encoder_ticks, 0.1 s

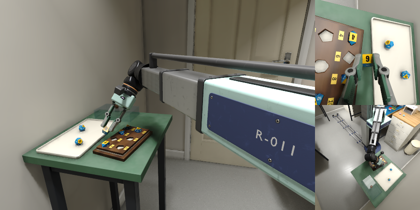R joints 50 90 145 137 39 -100 36, 609 -450 67, 37 53 -76, 90 0 44, 19. Torso joints 567. Base. Camera 274 89 337, 26 -92 -31, -96 -26 -2
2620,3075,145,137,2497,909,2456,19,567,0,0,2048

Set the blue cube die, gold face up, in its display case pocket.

2656,3051,140,133,2592,884,2700,11,567,0,0,2048
